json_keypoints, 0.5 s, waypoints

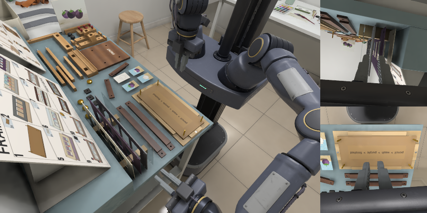R 299 6 219, 0 0 -100, -8 100 0, 13. L 585 234 86, 5 -95 -32, 99 8 -8, 16. Base. Camera 742 344 634, -47 -44 -77, -74 67 7
{"right": {"points": [299.3, 6.2, 338.8, 300.7, -10.3, 218.7, 298.0, 23.0, 218.8]}, "left": {"points": [579.1, 347.7, 124.5, 603.1, 235.6, 85.0, 567.6, 232.7, 87.9]}, "base": [0.0, 0.0, 0.000]}

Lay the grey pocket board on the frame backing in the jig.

{"right": {"points": [299.2, 6.3, 338.7, 300.5, -10.6, 218.8, 297.9, 22.8, 218.7]}, "left": {"points": [587.8, 319.9, 101.9, 605.1, 204.0, 70.6, 569.4, 203.9, 71.7]}, "base": [-0.1, 0.1, 0.000]}
